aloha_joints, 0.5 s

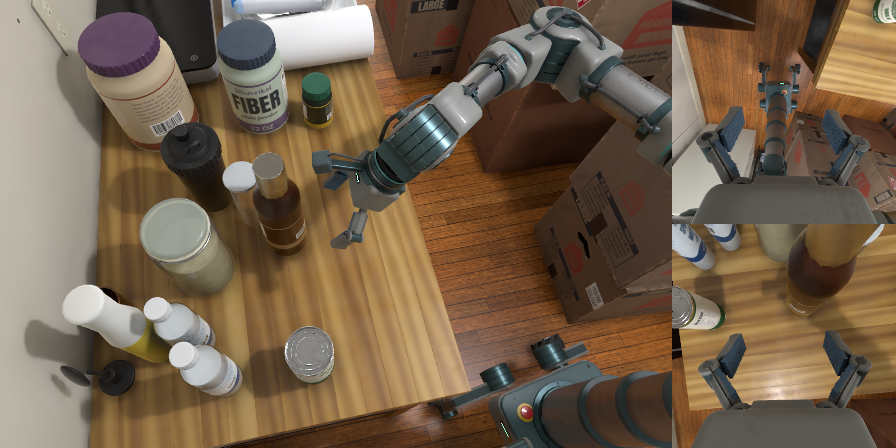R joints 46 82 -37 113 65 -75 44, 497 -480 1098, 53 -13 -84, -24 -97 0, 96. L joints 113 10 -90 84 -68 96 -105, 451 -39 1223, 0 0 -100, 0 -100 0, 96. Torso joints 435. Base. Camera 604 -164 1750, -15 -41 -90, -93 36 -1
[1.980, 0.171, -1.568, 1.462, -1.188, 1.680, -1.829, 1.00, 0.797, 1.426, -0.653, 1.973, 1.136, -1.306, 0.760, 1.00, 0.435, 0.000, 0.000, 0.000]

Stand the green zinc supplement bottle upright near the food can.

[1.980, 0.173, -1.568, 1.462, -1.188, 1.680, -1.831, 1.00, 0.693, 1.733, -0.718, 1.852, 1.364, -1.009, 0.607, 1.00, 0.435, 0.000, 0.000, 0.000]
